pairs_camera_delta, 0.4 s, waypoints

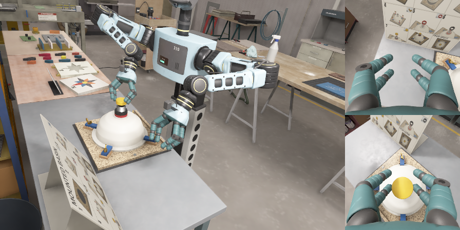R -226 -71 1056, -24 96 -15, -97 -22 12, 43, tips 18 -29 131, 19 29 131, -19 30 131, -19 -30 131. L -39 88 803, -52 85 -2, -72 -43 55, 38, tips 18 27 131, 19 -27 131, -19 -27 131, -19 27 130. Base. Camera 712, 13 -86 -50

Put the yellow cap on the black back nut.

R: position x=-1 y=+2 z=+3 rotation rx=+0.0 ry=+0.0 rz=-0.1 thumb thumb_x=+0 thumb_y=+0 thumb_z=+0 index index_x=+0 index_y=-1 index_z=+0 middle middle_x=+0 middle_y=-7 middle_z=-2 ring ring_x=+0 ring_y=+8 ring_z=-2 | L: position x=+0 y=+0 z=+0 grip=-1 thumb thumb_x=+0 thumb_y=+0 thumb_z=+0 index index_x=+0 index_y=+0 index_z=+0 middle middle_x=+0 middle_y=+0 middle_z=+0 ring ring_x=+0 ring_y=+0 ring_z=+0 | base forward=+0 left=+0 turn_left=+0.0
